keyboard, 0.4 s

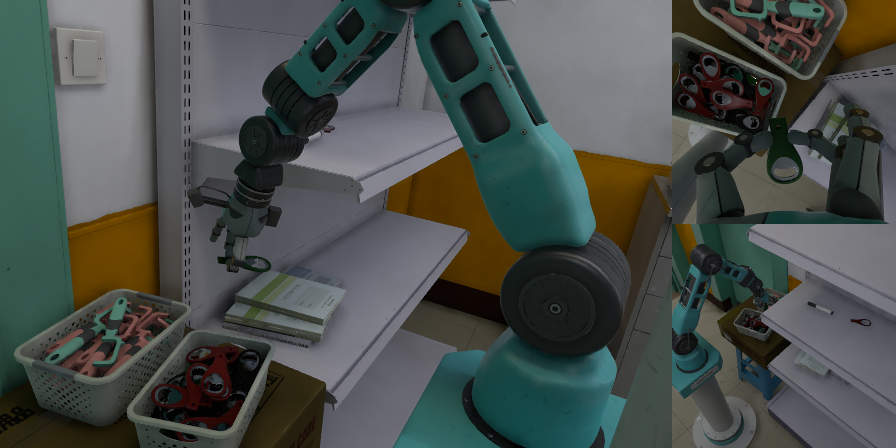R -144 354 755, -29 95 14, -28 -23 93, 14, tips 0 -18 107, 19 66 122, 0 10 109, -19 65 122. Camera 1299, 3 34 94, 100 -10 0

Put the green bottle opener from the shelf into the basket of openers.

> a3 f9 s13 e5 j1 x14
